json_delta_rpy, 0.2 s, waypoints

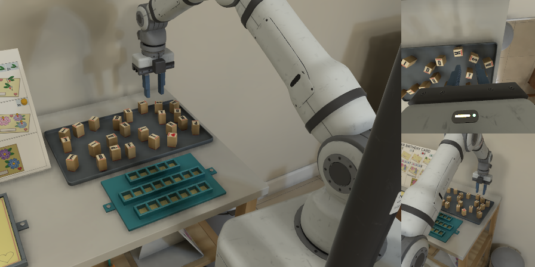R 721 116 86, -1 0 -100, 11 -99 0, 34. Base. Camera -284 480 670, 73 -38 -57, -43 -90 5

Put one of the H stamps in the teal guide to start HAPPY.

{"arm": {"position": {"x": 22.0, "y": 22.4, "z": -21.4}, "rotation": {"roll": 0.5, "pitch": -0.1, "yaw": 0.5}}, "base": {"forward": 0.3, "left": 0.0, "turn_left": 0.0}}
